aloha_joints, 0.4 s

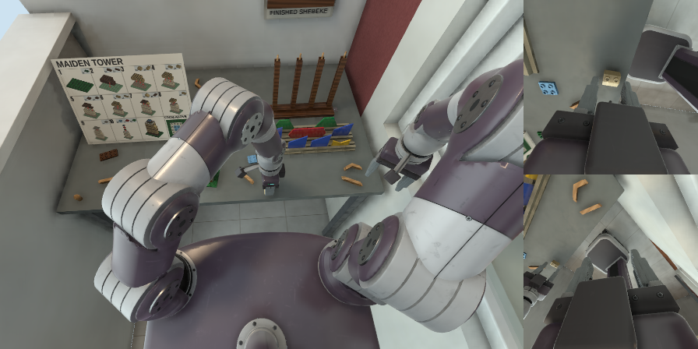R joints 35 -13 41 114 0 38 0, 281 -343 219, 1 0 -100, -58 -82 0, 71. L joints -38 36 34 89 0 21 -51, 363 -50 40, 0 0 -100, -100 -2 0, 42. Torso joints 692. Base. Camera 6 -5 789, 47 -3 -88, -6 -100 0
[-0.665, 0.633, 0.596, 1.547, 0.007, 0.366, -0.889, 0.45, 0.611, -0.224, 0.714, 1.982, 0.005, 0.656, 0.000, 0.75, 0.692, 0.000, 0.000, 0.000]

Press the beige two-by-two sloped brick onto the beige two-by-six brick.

[-0.665, 0.678, 0.609, 1.520, 0.007, 0.332, -0.889, 0.45, 0.611, -0.223, 0.714, 1.982, 0.005, 0.656, 0.000, 0.75, 0.692, 0.000, 0.000, 0.000]
